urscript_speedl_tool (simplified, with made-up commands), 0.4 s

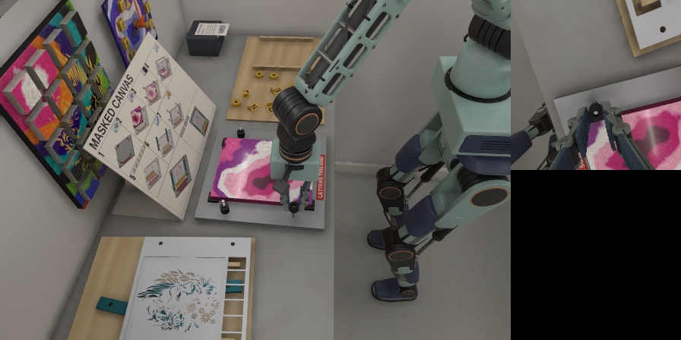R 46 719 467, 0 100 0, -99 0 13, 21. Base. Camera 799, -5 78 62, 100 6 0

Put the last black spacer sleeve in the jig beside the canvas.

speedl(in_tool([0.000, 0.000, 0.024, 0.00, 0.00, 0.00]), a=5)
rq_move(231)
set_base([0.000, 0.000, 0.000])
